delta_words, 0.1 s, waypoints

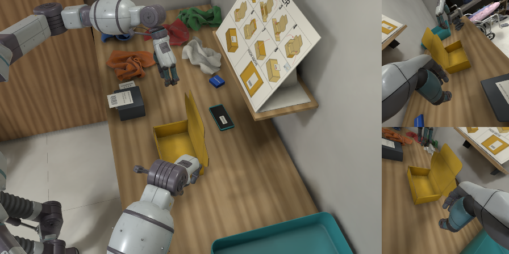R -23 1065 622, 1 100 0, 50 0 86, 34, tips 21 31 154, 30 85 154, 6 85 154. L -106 1067 1118, 0 100 0, -50 0 86, 30, tips 21 -33 153, 30 -83 155, 6 -84 154. Base. Camera 1239, 0 78 63, 100 0 0

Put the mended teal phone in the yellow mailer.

R near 1 tipaway 0 close 1t501500500i500500500m500500500 L near 1 tipaway 0 close 1t499499500i500500500m500500500 B508518500
